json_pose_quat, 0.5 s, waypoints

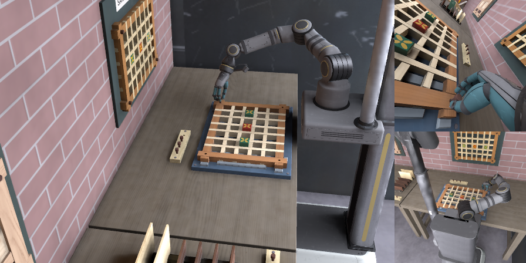R 533 -81 53, 0 0 -100, 50 87 0, 19, tips 12 24 105, 18 55 105, 4 56 105. Base. Camera 281 1778 1072, 16 -83 -54, -98 -18 -2
{"arm": {"position": [0.533, -0.081, 0.053], "rotation": [0.003, -0.259, -0.966, 0.000], "gripper": 0.019, "thumb": [0.012, 0.024, 0.105], "index": [0.018, 0.055, 0.105], "middle": [0.004, 0.056, 0.105]}, "base": [0.000, 0.000, 0.000]}

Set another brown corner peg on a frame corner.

{"arm": {"position": [0.534, -0.080, 0.069], "gripper": 0.020}}
